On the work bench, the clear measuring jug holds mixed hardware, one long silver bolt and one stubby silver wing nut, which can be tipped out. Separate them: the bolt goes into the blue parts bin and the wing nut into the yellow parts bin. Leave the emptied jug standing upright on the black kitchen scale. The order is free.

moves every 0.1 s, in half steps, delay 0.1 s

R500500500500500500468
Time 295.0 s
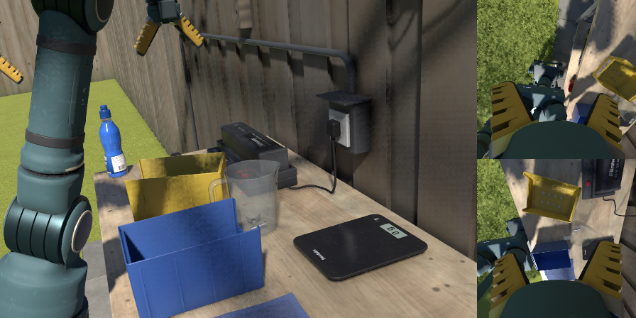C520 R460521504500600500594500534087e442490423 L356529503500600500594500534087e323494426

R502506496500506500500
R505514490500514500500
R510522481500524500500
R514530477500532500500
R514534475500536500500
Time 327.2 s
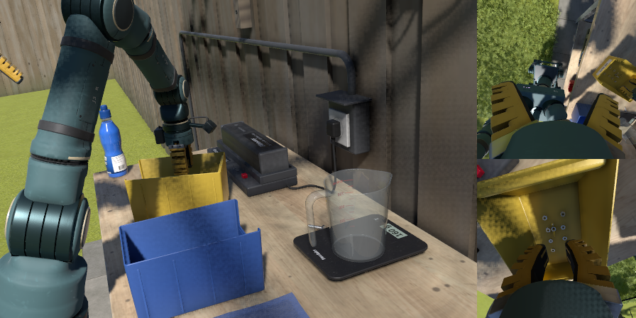C520 R456592517500600501490501400029e443495448 L356529503500600500594500534087e323494427

R583464457500518500500
R590480452500520500500
R590498452498518500500
R592510452498518500500
R592518454500520498500
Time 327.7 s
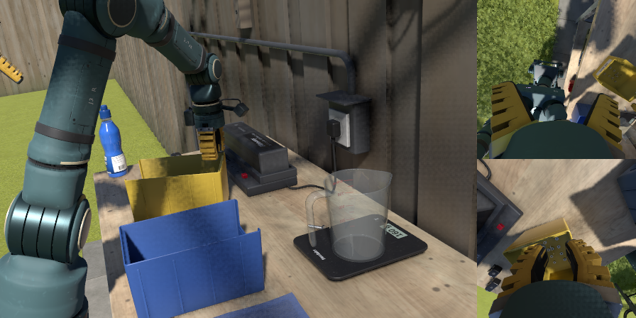C520 R478582505499600500474500403029e447493438 L356529503500600500594500534087e323494426

R590524454500518498500
R590528452500518500500
R588532454500518500500
R586534454500518498500
R586538454500518498500
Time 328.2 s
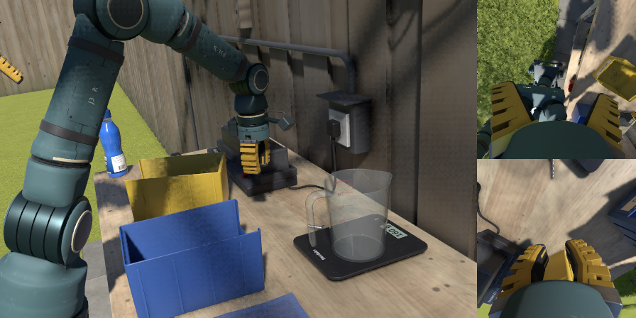C520 R503589492499600500458500409029e450497443 L356529503500600500594500534087e323494426

R583544457500518498500
R581554457500516500500
R569562464500514500500
R558568471500512498500
R537564481500508498500
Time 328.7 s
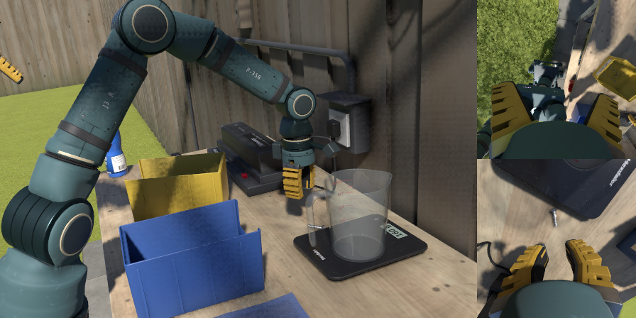C520 R525602480499600500444499417029e459507456 L356530503500600500594500534087e323494426

R517554491
R504530498
R500512500
hold
R500500500
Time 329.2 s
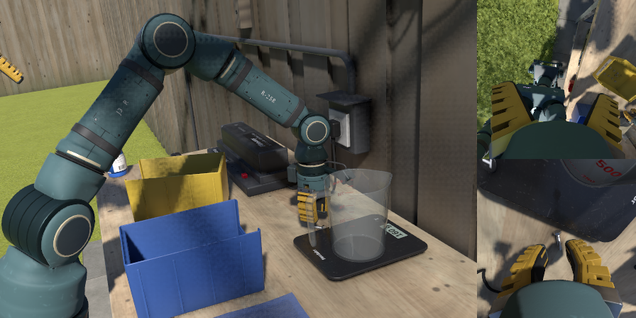C520 R530614477500600500441500419029e465514461 L356529503500600500594500534087e323494426

hold
hold
R496514504500506500500
R495530506500512500500
R494532504500512500500
R498522502
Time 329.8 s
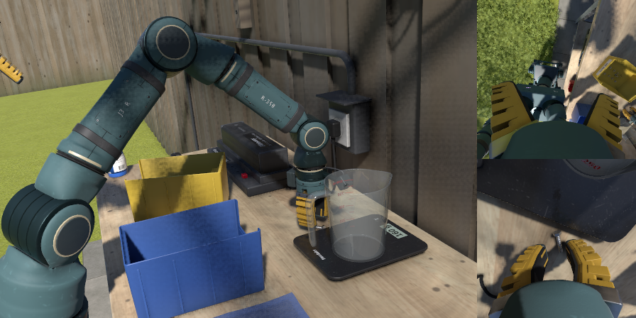C520 R530618478500600500437500423029e465516462 L356530503500600500594500534087e323494426

R502514500
R506508501500502500500
R510506505
R515502509500504500500
R519502512500508500500
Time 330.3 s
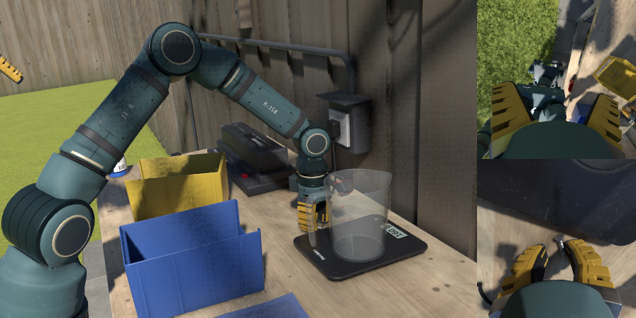C520 R531621479500600500435500424029e467519464 L356529503500600500594500534087e323494426

R519502516500512500500
R520502518500516500500
R516500519502516498500
R507492509502512498500
R500484496500504500500
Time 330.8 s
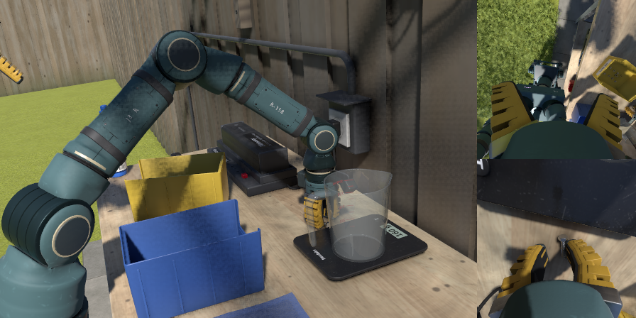C520 R536621483500600500426500433029e469523467 L356530503500600500594500534087e323494426

R499476484
R502476478
R505484484
hold
R500498500
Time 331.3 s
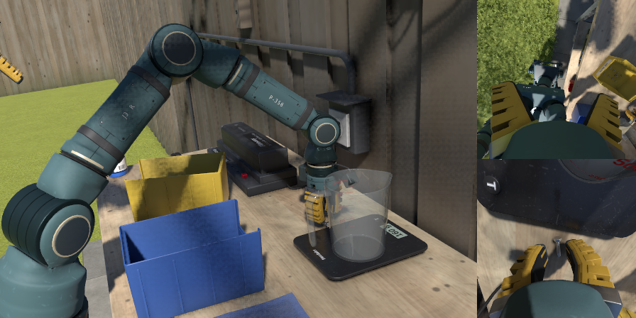C520 R536616479500600500425500433029e467519465 L356529503500600500594500534087e323494426

hold
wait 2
R500512496500510500500
R499522492500516500500
R501524494500512500500
R502520498
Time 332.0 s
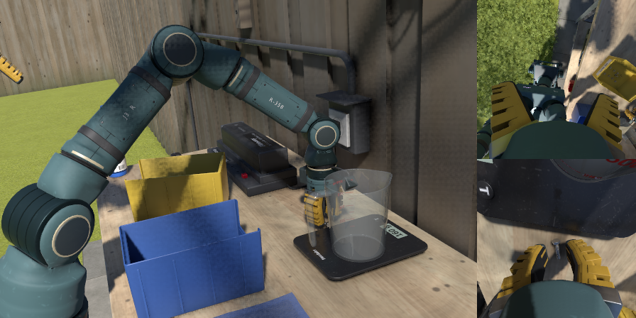C520 R536618479500600500421500438029e468520465 L356530503500600500594500534087e323494426

R500518500
R498516500
R498512500
hold
hold
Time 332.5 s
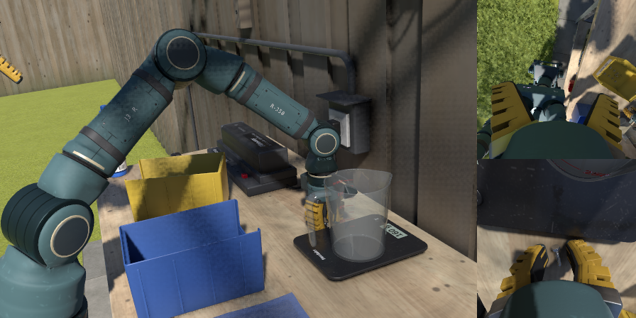C520 R536621478500600500420501440030e469522466 L356529503500600500594500534087e323494426

R496512500498500502490
R494512501498500502490
R494512501498500502490
hold
R494512501498500504490
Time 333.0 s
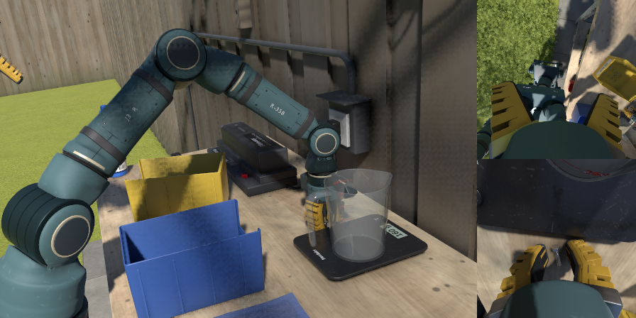C520 R536621478500600500420500440029e469522466 L356529503500600500594500534087e323494426

R494512501498500504490
R492512499498500502487
hold
hold
hold
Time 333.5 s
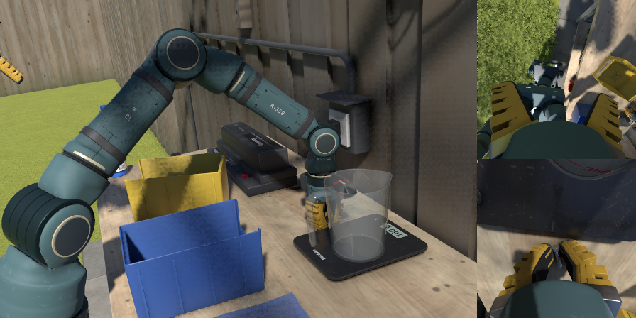C520 R536621478500600500420500440012e469522466 L356530503500600500594500534087e323494426

hold
R500502500500500500497
hold
R500502500
hold
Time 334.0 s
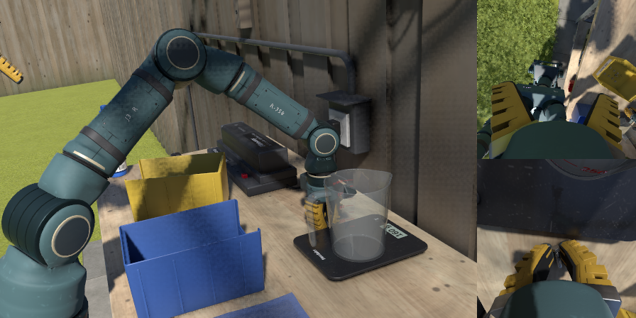C520 R535621478500600500420500440010e469522466 L356530503500600500594500534087e323494426

hold
R500490500
R498476498
R489456493502492500500
R477440484502484502500
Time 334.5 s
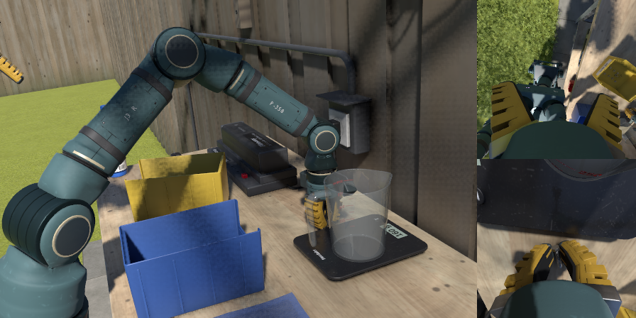C520 R535619478500600500420500440010e468521465 L356530503500600500594500534087e323494426

R461430471502476504500
R449426462502470504500
R442428457504466504500
R440432457504464506500
R442436457503462508500
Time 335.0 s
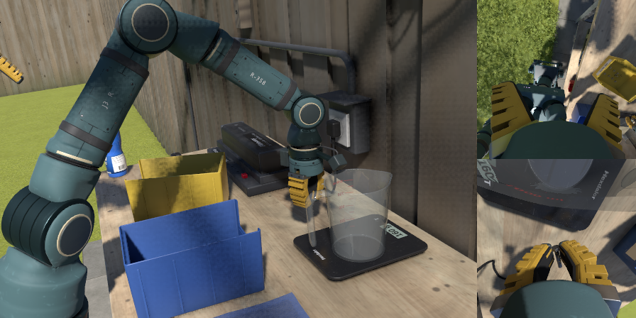C520 R524600470498600503436501423010e458504450 L356529503500600500594500534087e323494427

R440436457503462506500
R440438459503464506500
R440440457501464508500
R442442457501464508500
R442448459501464508500
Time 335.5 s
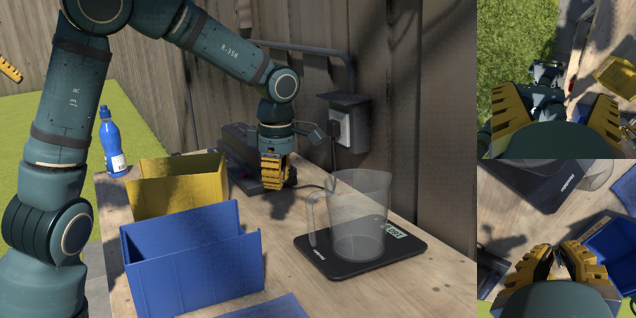C520 R508583459491600504466500406010e448492424 L356529503500600500594500534087e323494427

R440456457501464506500
R442468457501464506500
R440480457499462508500
R442498459499464508500
R444528459499464508500
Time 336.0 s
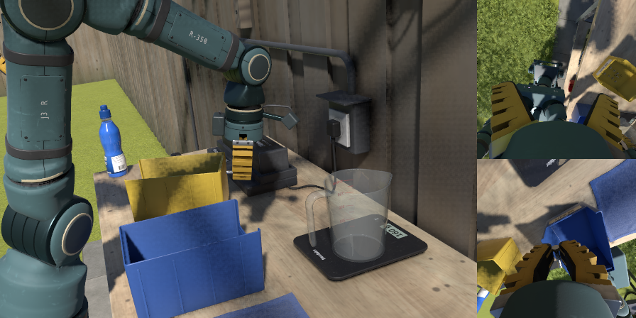C520 R492573447485599501499500400010e438490400 L356529503500600500594500534087e323494427

R447556462499466506500
R457578472498474504500
R470594478498482504500
R481602486498488502500
R487600491500492502500
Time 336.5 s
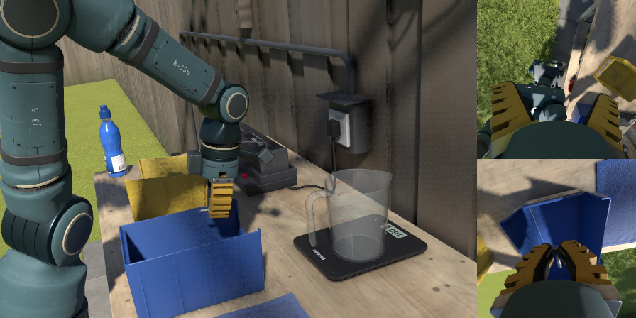C520 R479589438481598495526500404010e438491397 L356529503500600500594500534087e323494426

R492596495
R496588498500498500500
R500570500
R500552498
R502524498500500498500
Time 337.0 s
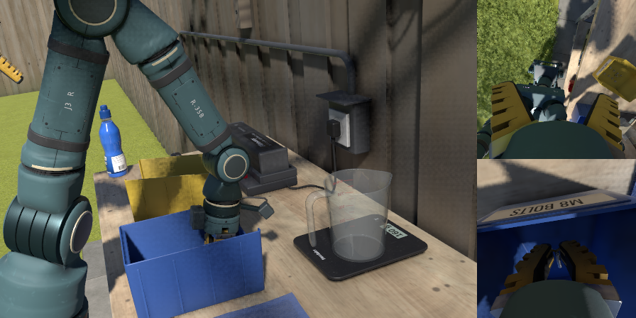C520 R477614437479598494530500405010e450493423 L356529503500600500594500534087e323494426

hold
hold
R500500500
hold
hold
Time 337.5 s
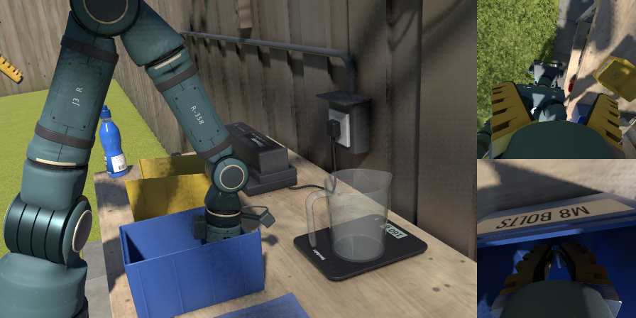C520 R478617437480598494530500405010e451494430 L356529503500600500594500534087e323494426

R500500500500500500521
hold
hold
hold
hold
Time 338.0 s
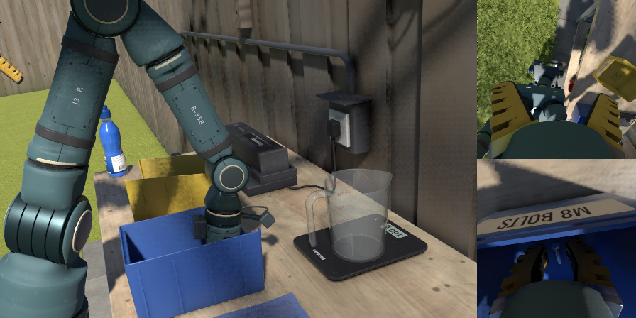C520 R478617437480598494530500405031e451494430 L356530503500600500594500534087e323494426

hold
hold
hold
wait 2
R500496500
R498478500
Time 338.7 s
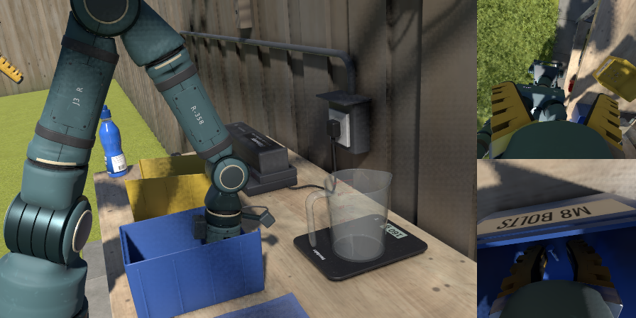C520 R478617437480598494530500405031e451494430 L356530503500600500594500534087e323494426

R498454500
R500430500
R502412500500500498500
R502408500502500496500e448500390
R500406500502500496500e448504404
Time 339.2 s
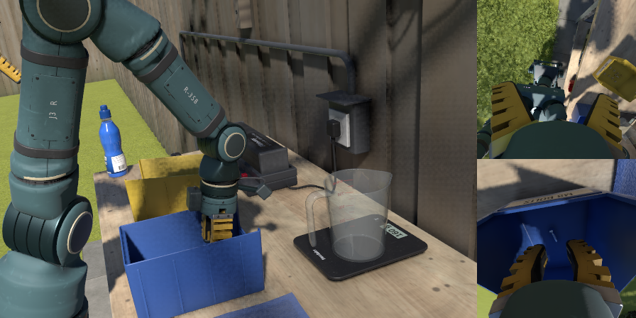C520 R478600437482598494530500405031e444491405 L356529503500600500594500534087e323494427

R498408500501500494500
R498410500503500492500
R498416502505500488500
R500424502507500483500
R500446502507500483500
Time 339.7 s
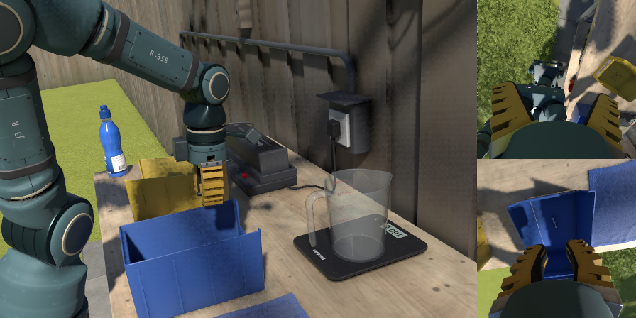C520 R478576437492600497530500405031e430493383 L356530503500600500594500534087e323494427

R498468502505498488500
R500486502501498494500
hold
hold
hold
